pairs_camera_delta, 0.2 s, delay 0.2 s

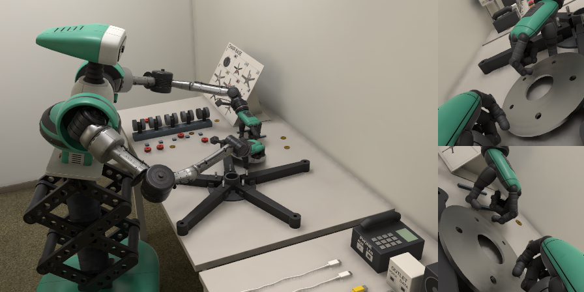R 129 60 1918, 18 70 69, 50 -67 55, 18, tips 17 24 107, 17 69 107, 6 44 75, -10 40 67, -19 34 62. L 122 -10 2046, 2 98 20, -62 -15 77, 17, tips 17 -24 106, 17 -69 108, 6 -44 74, -10 -40 66, -19 -33 62. Base. Camera 954, -3 -89 -46

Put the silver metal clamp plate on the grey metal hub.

R: position x=+0 y=+6 z=-10 rotation rx=+0.3 ry=+0.7 rz=-1.2 grip=-1 thumb thumb_x=+0 thumb_y=+1 thumb_z=+0 index index_x=+0 index_y=+0 index_z=+0 middle middle_x=+0 middle_y=+1 middle_z=+0 ring ring_x=+0 ring_y=+0 ring_z=+0 little little_x=+1 little_y=+0 little_z=+0 | L: position x=+0 y=+0 z=+0 grip=-1 thumb thumb_x=+0 thumb_y=+0 thumb_z=+0 index index_x=+0 index_y=+0 index_z=+0 middle middle_x=+0 middle_y=+0 middle_z=+0 ring ring_x=+0 ring_y=+0 ring_z=+0 little little_x=+1 little_y=+0 little_z=+0 | base forward=+0 left=+0 turn_left=+0.0
